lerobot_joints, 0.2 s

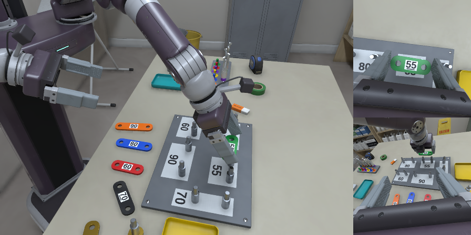R joints -2 -3 57 110 -54 -57 -161, 445 -22 259, 60 70 -38, 73 -67 -8, 94. L joints -9 57 38 25 151 -38 53, 694 156 109, 44 24 -86, 42 -91 -3, 84. Torso joints 748. Camera 895 -271 557, -52 58 -63, 76 65 -2
{"right_j1.pos": -2.4, "right_j2.pos": -2.7, "right_j3.pos": 56.6, "right_j4.pos": 110.1, "right_j5.pos": -53.5, "right_j6.pos": -57.4, "right_j7.pos": -161.0, "right_grip.pos": 100, "left_j1.pos": -9.1, "left_j2.pos": 56.8, "left_j3.pos": 38.3, "left_j4.pos": 25.2, "left_j5.pos": 150.9, "left_j6.pos": -38.4, "left_j7.pos": 53.3, "left_grip.pos": 90, "t1.pos": 748.1}

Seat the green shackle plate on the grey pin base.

{"right_j1.pos": -2.4, "right_j2.pos": -2.8, "right_j3.pos": 56.6, "right_j4.pos": 110.2, "right_j5.pos": -53.7, "right_j6.pos": -57.5, "right_j7.pos": -161.0, "right_grip.pos": 100, "left_j1.pos": -9.3, "left_j2.pos": 65.6, "left_j3.pos": 31.3, "left_j4.pos": 21.1, "left_j5.pos": 153.3, "left_j6.pos": -40.0, "left_j7.pos": 53.7, "left_grip.pos": 79, "t1.pos": 748.2}
